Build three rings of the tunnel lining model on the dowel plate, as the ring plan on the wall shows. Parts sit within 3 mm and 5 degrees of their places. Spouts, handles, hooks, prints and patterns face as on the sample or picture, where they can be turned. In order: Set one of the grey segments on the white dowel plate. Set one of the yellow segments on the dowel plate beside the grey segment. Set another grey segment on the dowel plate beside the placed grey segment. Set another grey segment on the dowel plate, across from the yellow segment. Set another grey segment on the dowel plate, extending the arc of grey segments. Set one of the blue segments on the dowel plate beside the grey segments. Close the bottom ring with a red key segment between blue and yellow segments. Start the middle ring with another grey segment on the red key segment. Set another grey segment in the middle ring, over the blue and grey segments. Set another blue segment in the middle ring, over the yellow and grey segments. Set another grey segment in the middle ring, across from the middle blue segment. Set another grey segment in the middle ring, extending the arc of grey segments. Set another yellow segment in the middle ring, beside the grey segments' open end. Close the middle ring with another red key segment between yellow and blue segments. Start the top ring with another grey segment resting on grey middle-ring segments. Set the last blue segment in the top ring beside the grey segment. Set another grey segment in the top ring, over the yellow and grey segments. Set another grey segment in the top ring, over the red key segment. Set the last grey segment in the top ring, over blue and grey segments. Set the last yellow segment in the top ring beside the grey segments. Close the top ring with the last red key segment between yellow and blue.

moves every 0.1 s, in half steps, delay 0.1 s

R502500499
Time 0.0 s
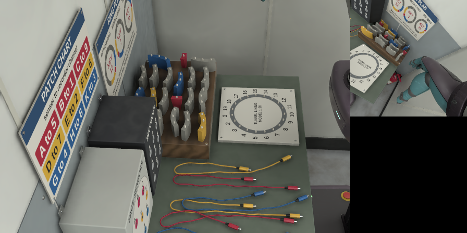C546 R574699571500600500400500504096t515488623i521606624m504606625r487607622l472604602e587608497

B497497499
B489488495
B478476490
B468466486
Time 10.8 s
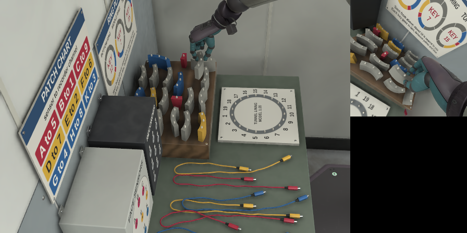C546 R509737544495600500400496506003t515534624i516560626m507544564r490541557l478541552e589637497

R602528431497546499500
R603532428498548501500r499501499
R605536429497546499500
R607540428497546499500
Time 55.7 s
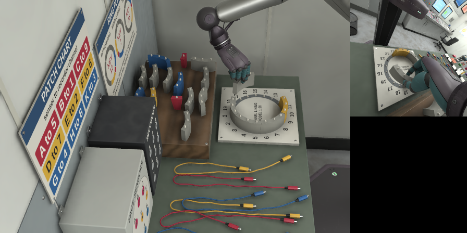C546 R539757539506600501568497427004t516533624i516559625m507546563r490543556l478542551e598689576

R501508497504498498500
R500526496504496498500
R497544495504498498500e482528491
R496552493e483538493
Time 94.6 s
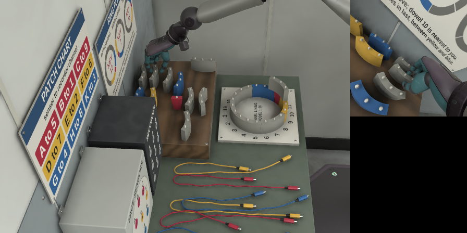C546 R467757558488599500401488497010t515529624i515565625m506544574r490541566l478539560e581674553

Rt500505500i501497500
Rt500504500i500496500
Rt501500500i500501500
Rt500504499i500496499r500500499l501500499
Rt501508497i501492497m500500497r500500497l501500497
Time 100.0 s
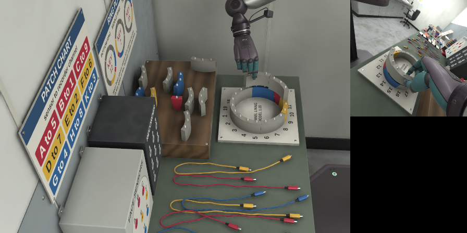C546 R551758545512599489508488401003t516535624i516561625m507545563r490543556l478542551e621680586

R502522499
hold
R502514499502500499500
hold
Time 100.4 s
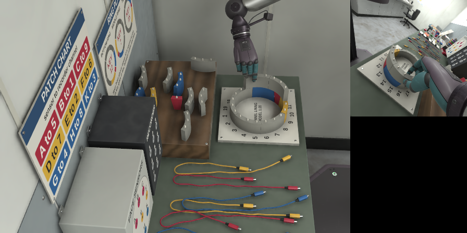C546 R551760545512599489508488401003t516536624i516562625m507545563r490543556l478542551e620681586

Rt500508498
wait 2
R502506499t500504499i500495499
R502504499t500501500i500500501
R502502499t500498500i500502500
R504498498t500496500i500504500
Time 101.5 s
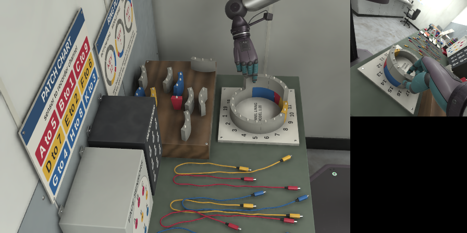C546 R551760545512599490508489401010t516531624i516566626m507545563r490543556l478542551e620681586

R469458496501530506500i499501500m500498508r501496505l500499504e518478500
R460472496501540506500m500499504r500498506l500500504e517488503
R451484496502546508500m500500502r500500503l501499504
R448488495504548507500m499500502r500501503
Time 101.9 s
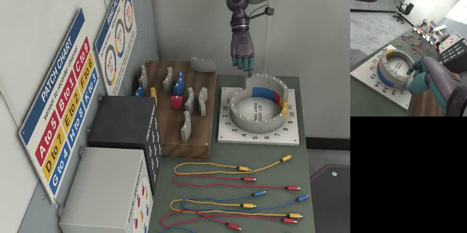C546 R546753545508599489494490401012t515527624i515567626m507543572r490540562l478540555e623677586

R448488495504548509500r500500502l501499503
R448490495504550509500
R448490495504550509500m500501501r500499501
R448490495504550509500m500501501
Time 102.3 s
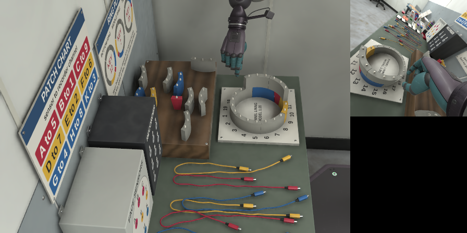C546 R537752544501599490468491406013t515527624i515568626m506543573r490541565l479539559e625674585

R448490495506548508500
R447490493506548508500
R447490493507548505500
R447490493507550505500
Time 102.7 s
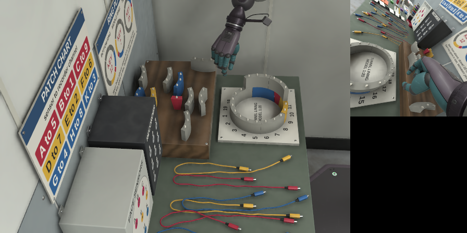C546 R528750544495600494443492418013t515527624i515568626m506543574r490540566l479539560e625668583

R447488493507548505500
R447490493507548505500
R447490493509548504500
R447490493509550504500
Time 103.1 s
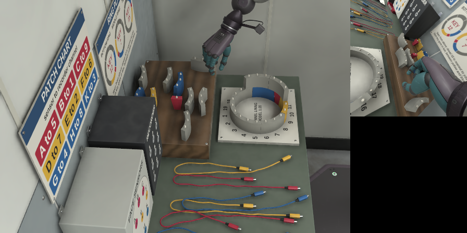C546 R519749543492600499423493437013t515527624i515568626m506543574r490540566l479539560e620659576

R447488493509550504500
R445488494509550504500
R445490494510548502500
R445488492510548502500
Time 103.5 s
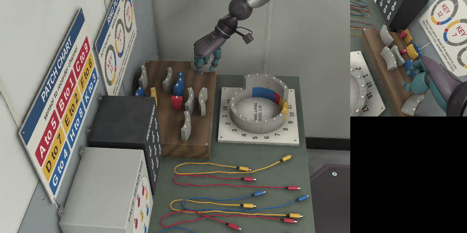C546 R510748543491599507408494460013t515527624i515568626m506543574r490540566l479539560e610647562

R443488493510548502500
R444486495510548502500
R444486495511548499500
R444486495511548499500
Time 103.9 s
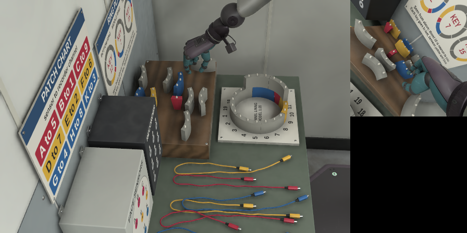C546 R502747542493599513402495483013t515527624i515568626m506543574r490540566l479539560e598639539

R446486496511548499500
R451492496508544498500
R464506496506532499500
R477522498506520499500
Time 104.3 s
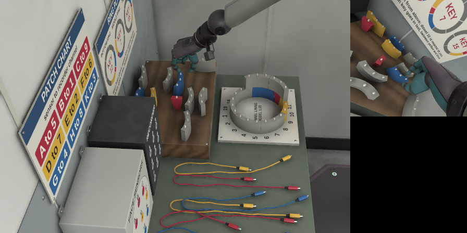C546 R491745541499598519401496513013t515527624i515568626m506543574r490540566l479539560e587640513

R491526500
R498522501
R500512500500502500500
R503506501
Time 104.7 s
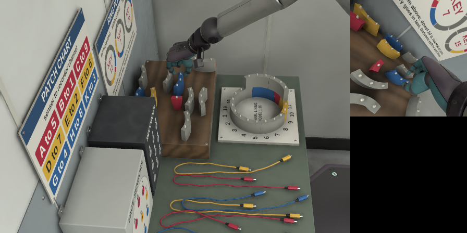C546 R488748541501598521402496522013t515527624i515568626m506543574r490540566l479539560e583645504

hold
hold
R503506501t500499500i500498499
R503516501t500503500i501494499l500500499
R501530502t500502501i500498500l500500501
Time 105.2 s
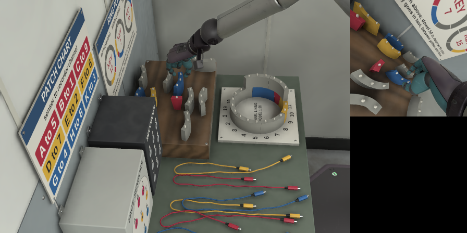C546 R488749541501598521403496522013t515527624i515567625m506543574r490540566l479539560e582645504

R501538502t500503500i500497500l500500499
R503538501t500499500i500501500l500500501
R503530501t500499500
R503518501
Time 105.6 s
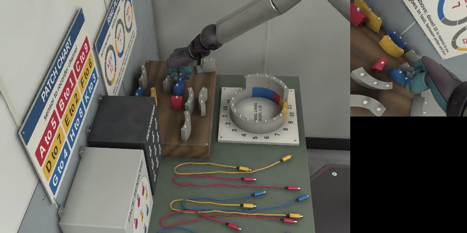C546 R488755541501598521403497522009t515529624i516564625m506543574r490540566l479539559e580648504

R503508501
Ri499500500
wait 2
Rt500505500i500496500
hold
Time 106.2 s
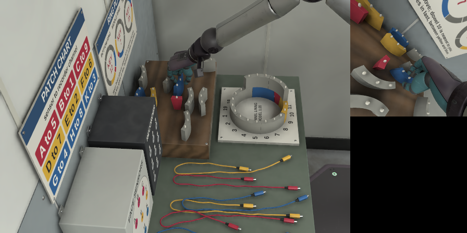C546 R488757541501598521403496522011t515528624i515565625m506544574r490540566l479539560e579650504

Rt500505500
Rt500505500i501496500
Rt500505500i500501500
Rt500503499i500498499l500500499
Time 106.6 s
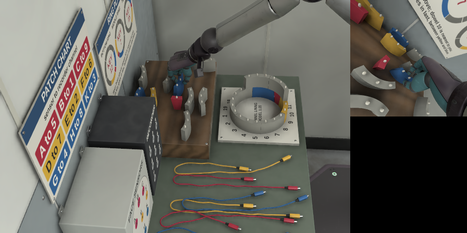C546 R488757541501598521403496522004t515533625i515562625m506544574r490540566l479539560e579650504

Rt501506498i501493498m500500498r500501498l500500498
Rt501509496i502488496m500500497r500500497l501500497
R503492501t501510497m500500497r500500497
R503482501t501511497i502489497m500500497r500500497l501501497
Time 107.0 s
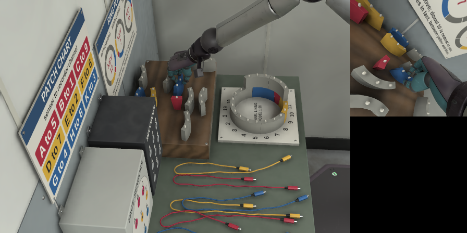C546 R488757541501598521403496522003t515534624i516561625m506544573r490540565l478539559e579650504

R503458501i501490497m500500497r500500497
R504432500m500500497r500500497l501500498
R520414495500502500500m500500497r500500497l500500498
R545408486500504500500
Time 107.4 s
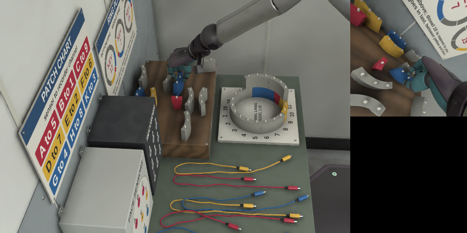C546 R488752541501598521403496522002t515534624i516560625m506544569r490540561l479540555e581647504

R577422475500506500500m500500497r500501497l500500498
R605448463500508500500
R623470456500510500500m500500497l500501498
R633484453500512500500
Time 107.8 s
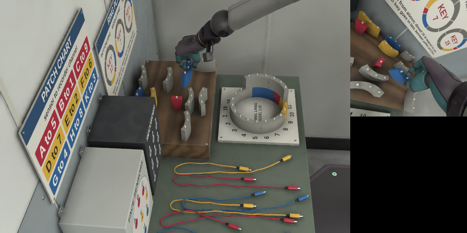C546 R498739537501598521403496525002t515534624i516560625m506544566r490541558l479540553e592636499

R636490454499512498500m500501498r499501499
R636494454499512498500
R636498454499512498500r500501499l500501499
R636500454500512500500
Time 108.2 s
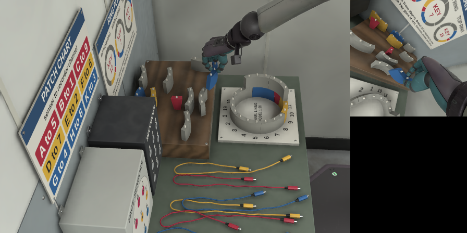C546 R517737530503598521405496530003t515534624i516560625m506545564r490541557l478541552e606628486

R636502454500512500500
R636504454500512500500
R636506454499512498500
R636510454499512498500
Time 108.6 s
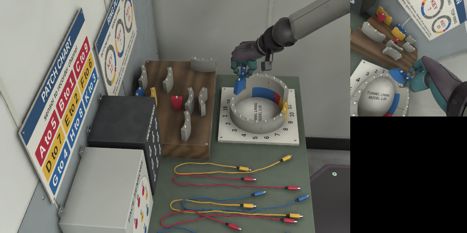C546 R542737521504598521407496537003t515534624i516560625m506545563r490542556l478542551e622625473

R632512456500512500500
R625516459500510500500
R602520467502508499500
R570530478
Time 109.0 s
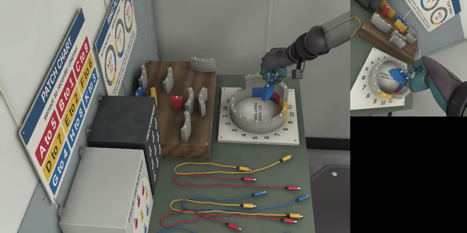C546 R564740514505598520410496544003t515534624i516560625m506545563r490542556l478542551e640627461

R537532488
R515528495
R506518499
hold
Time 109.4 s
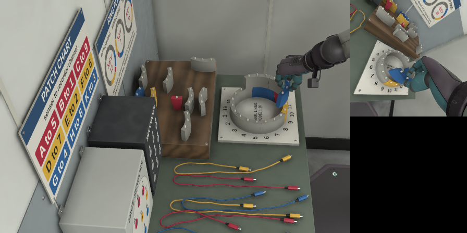C546 R573744511506598521411496545003t515534624i516560625m506545563r490542556l478542551e645630455

hold
hold
hold
hold
R499500503
